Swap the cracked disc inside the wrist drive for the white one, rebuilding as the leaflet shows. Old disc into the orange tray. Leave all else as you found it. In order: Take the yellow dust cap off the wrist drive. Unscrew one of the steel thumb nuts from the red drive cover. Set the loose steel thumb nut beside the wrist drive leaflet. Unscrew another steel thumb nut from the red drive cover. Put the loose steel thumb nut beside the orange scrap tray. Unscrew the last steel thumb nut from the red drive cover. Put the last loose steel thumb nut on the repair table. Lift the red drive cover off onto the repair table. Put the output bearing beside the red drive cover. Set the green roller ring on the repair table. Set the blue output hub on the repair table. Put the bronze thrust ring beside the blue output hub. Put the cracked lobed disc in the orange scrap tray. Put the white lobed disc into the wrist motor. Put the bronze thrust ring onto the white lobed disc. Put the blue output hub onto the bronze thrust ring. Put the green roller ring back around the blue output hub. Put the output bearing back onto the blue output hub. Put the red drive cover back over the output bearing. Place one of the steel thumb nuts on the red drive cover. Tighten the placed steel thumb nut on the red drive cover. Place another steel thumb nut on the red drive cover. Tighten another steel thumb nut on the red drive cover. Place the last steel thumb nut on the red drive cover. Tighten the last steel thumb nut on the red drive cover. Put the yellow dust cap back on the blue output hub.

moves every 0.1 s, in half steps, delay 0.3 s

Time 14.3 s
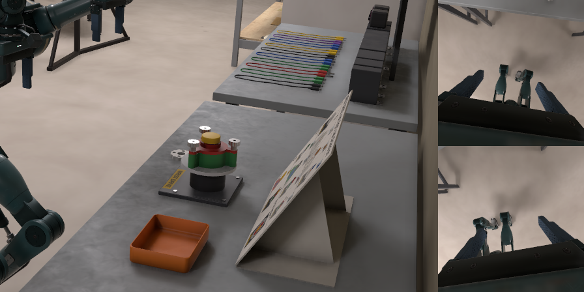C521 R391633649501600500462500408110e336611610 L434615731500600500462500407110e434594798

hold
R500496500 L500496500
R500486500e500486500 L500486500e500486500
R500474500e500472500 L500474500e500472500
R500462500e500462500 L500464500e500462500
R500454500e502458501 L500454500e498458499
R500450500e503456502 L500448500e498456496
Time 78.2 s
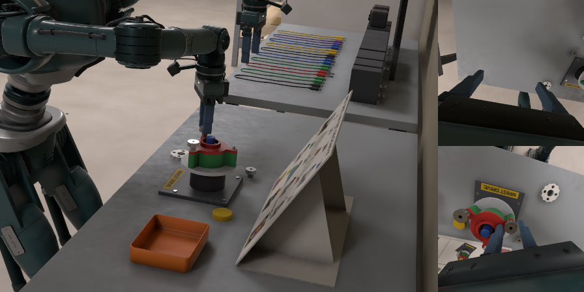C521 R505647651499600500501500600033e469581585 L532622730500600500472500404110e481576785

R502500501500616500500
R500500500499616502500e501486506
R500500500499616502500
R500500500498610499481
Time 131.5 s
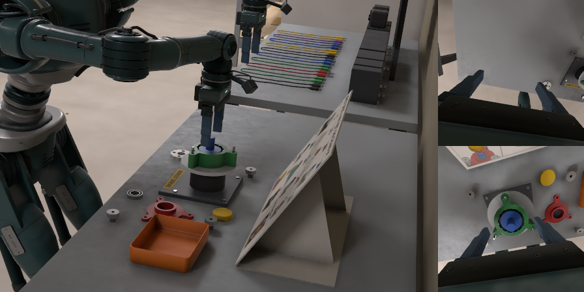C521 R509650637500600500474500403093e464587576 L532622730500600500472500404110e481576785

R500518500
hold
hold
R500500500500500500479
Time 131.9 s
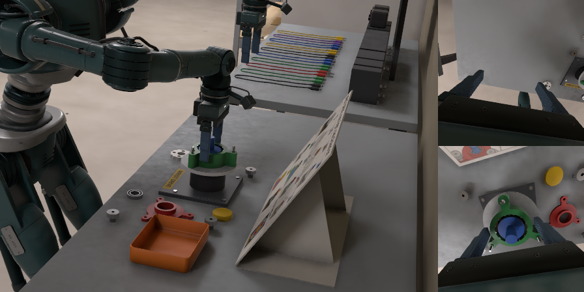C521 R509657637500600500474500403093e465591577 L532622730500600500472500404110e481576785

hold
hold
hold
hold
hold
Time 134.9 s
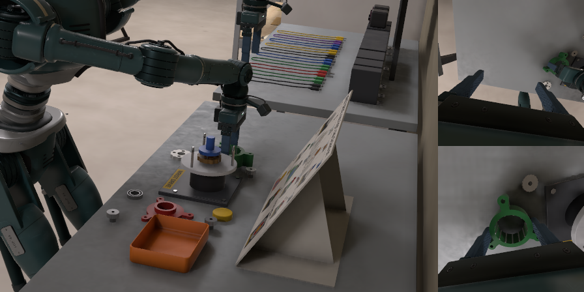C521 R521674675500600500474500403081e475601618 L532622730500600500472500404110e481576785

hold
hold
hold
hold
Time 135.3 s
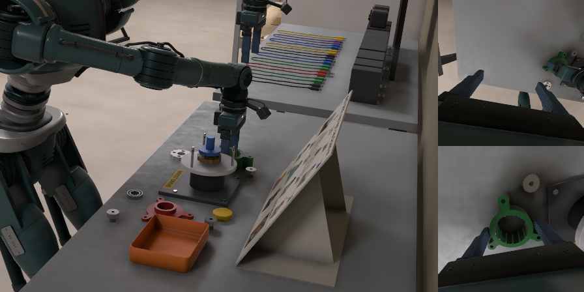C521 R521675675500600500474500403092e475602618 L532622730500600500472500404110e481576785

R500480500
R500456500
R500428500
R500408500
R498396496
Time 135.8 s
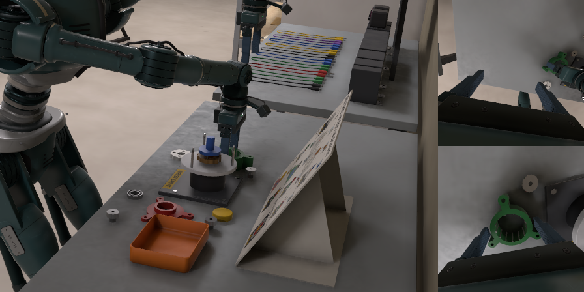C521 R521670675500600500474500403092e476599617 L532622730500600500472500404110e481576785

R493396485499500502460
R485418455499500502460
R476444427502500501460
R469474409502500501460
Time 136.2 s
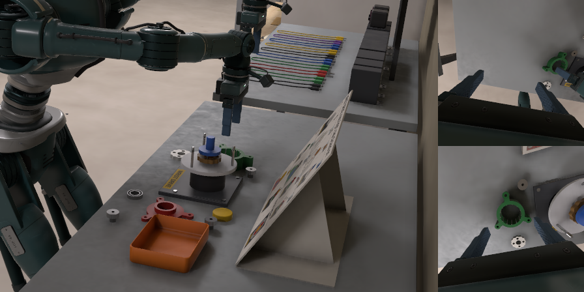C521 R521649674500600500474500403090e476587613 L532622730500600500472500404110e481576785

R466498400500500500460
R466510400
R468512404
R474510423e465498431
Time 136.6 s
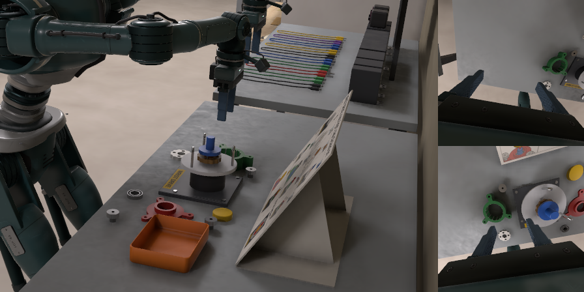C521 R515641655501600500474501403054e472583592 L532622730500600500472500404110e481576785

R481506447e474494454
R490504473
R497502490
hold
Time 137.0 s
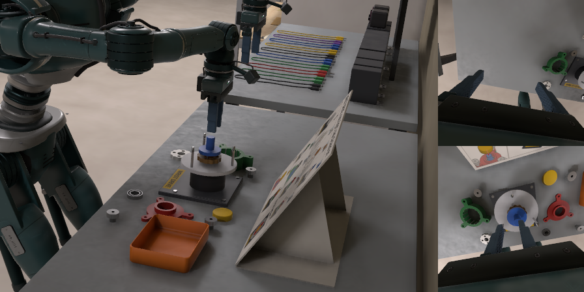C521 R509643638501600501474501403032e464582577 L532621730500600500472500404110e481576785

hold
R500514500
R498526499
R498530499
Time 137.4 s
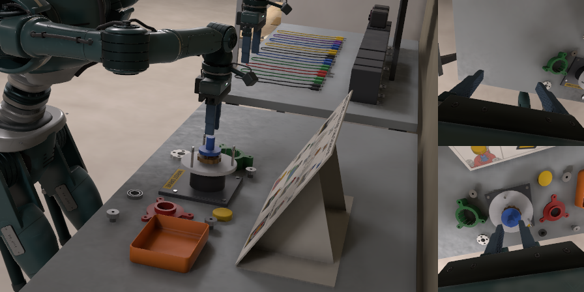C521 R509643637500600500474500403032e464582576 L532622730500600500472500404110e481576785

R500528500
R500526500
R500522500
hold
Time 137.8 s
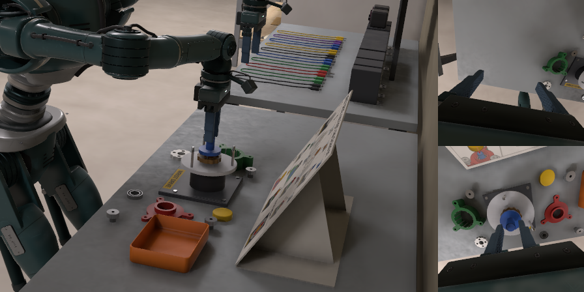C521 R508649637500600500474500403032e464585576 L532622730500600500472500404110e481576785

R499504502
hold
R500500500500500500479
hold
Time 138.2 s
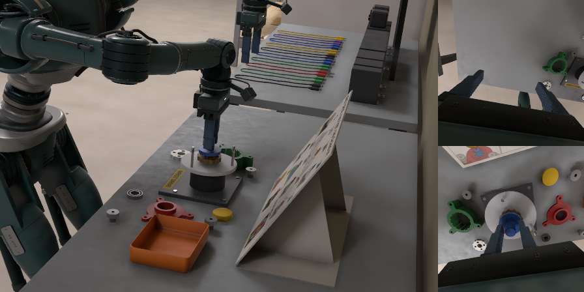C521 R508652637500600500474500403032e464587576 L532622730500600500472500404110e481576785

hold
hold
hold
hold
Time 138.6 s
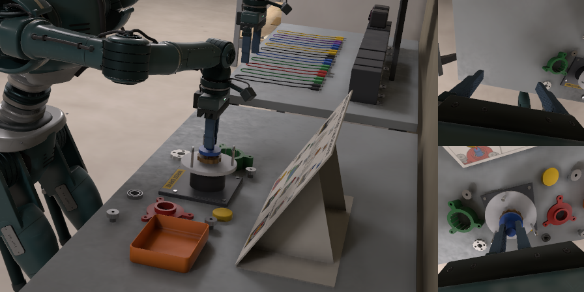C521 R508652637500600500474500403019e464587576 L532622730500600500472500404110e481576785

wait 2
R500482500
R500462500
R500450500
R499446502
R492446501
R477452501
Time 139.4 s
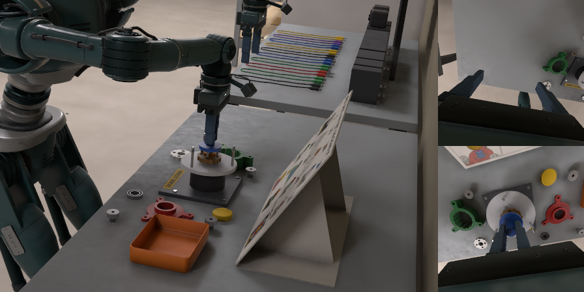C521 R508647637500600500474500403019e464584576 L532622730500600500472500404110e481576785

R449470506
R424486510499500502500
R409496511
R400502513
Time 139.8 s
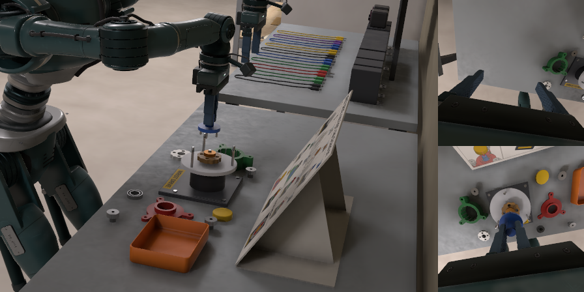C521 R505636637501600500474500404019e462579574 L532622730500600500472500404110e481576785

R401522511e483500478
R413544509e491508489
R444572507
R472594505
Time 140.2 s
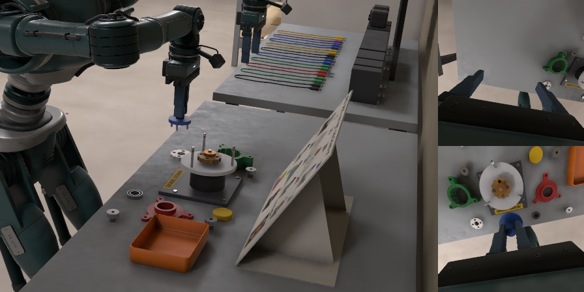C521 R484636640500600500474500403019e458578569 L532622730500600500472500404110e481576785

R489602502
R497598500
R500580500
R500560500
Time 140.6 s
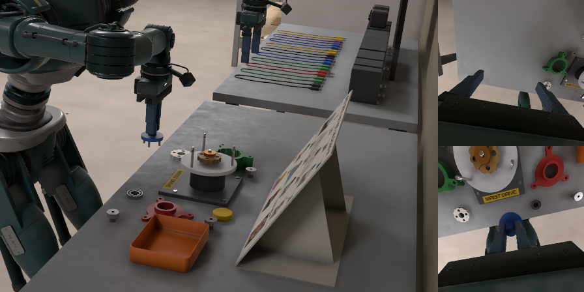C521 R473653641499600500474500403019e459588568 L532622730500600500472500404110e481576785

R500540500
R500526500
R500512500
R500502500500500500515
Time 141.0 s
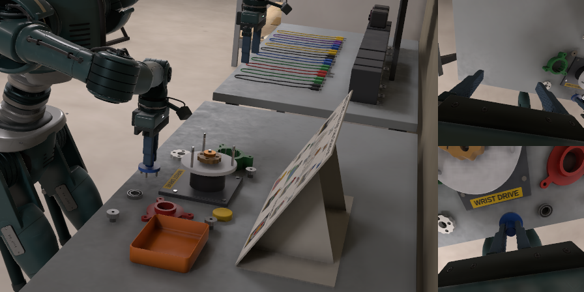C521 R473669641499600500474500403019e459596569 L532622730500600500472500404110e481576785

R500502500500500500513
R500502500
hold
hold
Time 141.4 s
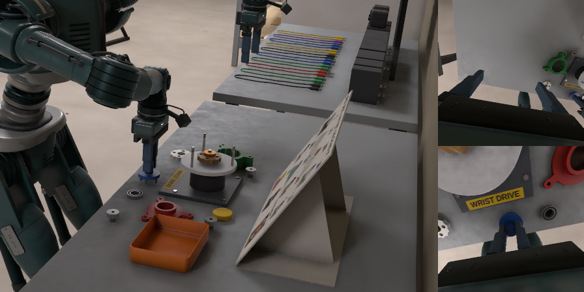C521 R473671641500600500474500403032e459597570 L532622730500600500472500404110e481576785

hold
R500478500
R500454500
R500428500
R504408501500500500508
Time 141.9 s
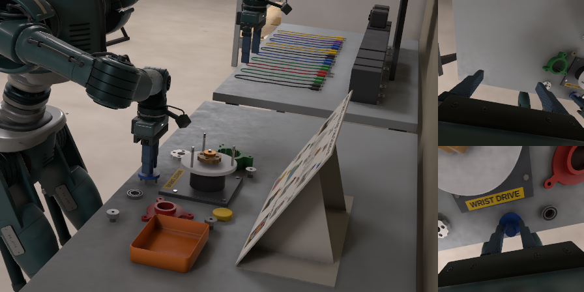C521 R473671641500600500474500403032e459596569 L532622730500600500472500404110e481576785

R525404496e497440498
R549416493
R577448491
R599482489
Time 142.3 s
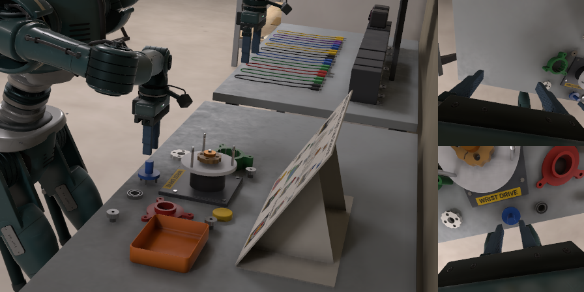C521 R474654641500600500474500403040e458585568 L532622730500600500472500404110e481576785

R607502488
R600508487
R580508491
R559506493
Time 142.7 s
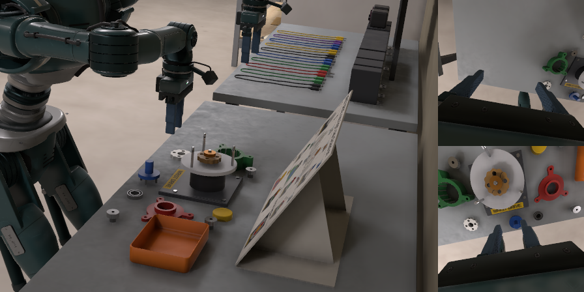C521 R493645639500600500474500404040e461583572 L532622730500600500472500404110e481576785

R531504495
hold
R500502500
hold
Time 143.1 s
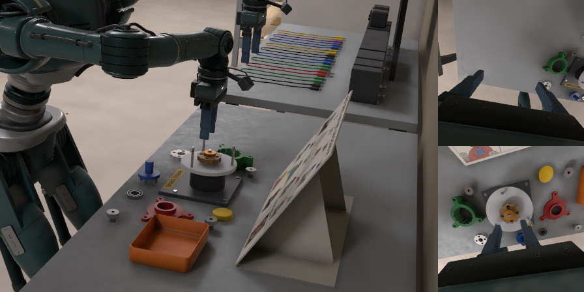C521 R508646637499600500474500403040e464584576 L532622730500600500472500404110e481576785

hold
hold
R502516501
R502532501
R500540500
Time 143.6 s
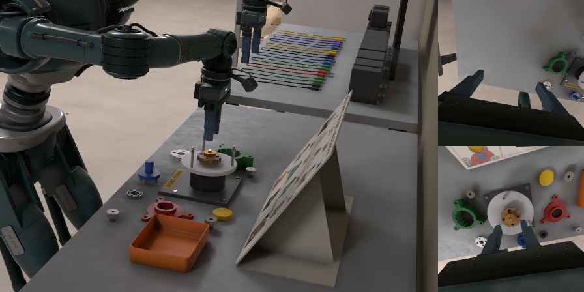C521 R508646637500600500474500403040e464584576 L532622730500600500472500404110e481576785

R500540500
R500534500
R500524500
R500514500
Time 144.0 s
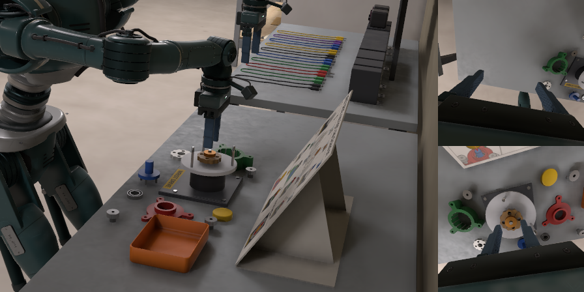C521 R509653637500600500474500403040e465589577 L532622730500600500472500404110e481576785

hold
hold
R500500500500500500479
hold
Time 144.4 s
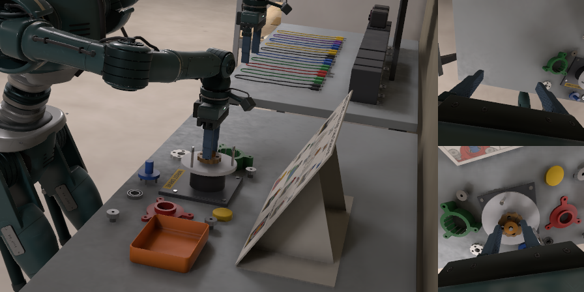C521 R508658637500600500474500403040e465590577 L532622730500600500472500404110e481576785

hold
hold
hold
hold
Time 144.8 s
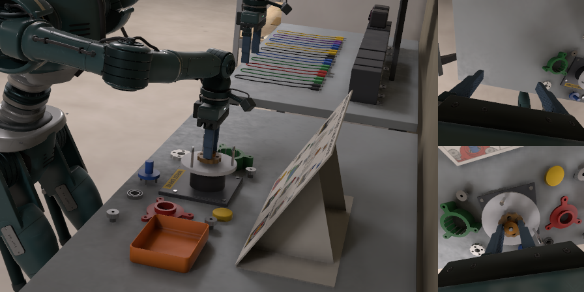C521 R508658637500600500474500403027e465590577 L532622730500600500472500404110e481576785

R500482500
R500462500
R500450500
R496448502e498470499
R485454511e497468498
